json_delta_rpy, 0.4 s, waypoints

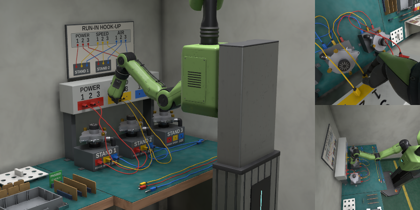R 700 -203 265, 56 -55 -62, -2 74 -67, 0, tips 16 37 124, 16 58 125, 6 45 62, -10 43 56. Base. Camera -930 1426 733, 63 -74 -21, -76 -65 -1

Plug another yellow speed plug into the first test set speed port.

{"arm": {"position": {"x": 9.7, "y": 1.5, "z": 0.4}, "rotation": {"roll": 0.1, "pitch": 0.0, "yaw": 0.0}, "thumb": {"thumb_x": 3.6, "thumb_y": 27.2, "thumb_z": -12.2}, "index": {"index_x": 4.3, "index_y": -25.9, "index_z": -12.1}, "middle": {"middle_x": 0.0, "middle_y": 0.0, "middle_z": -0.1}, "ring": {"ring_x": 0.0, "ring_y": 0.1, "ring_z": 0.0}}}
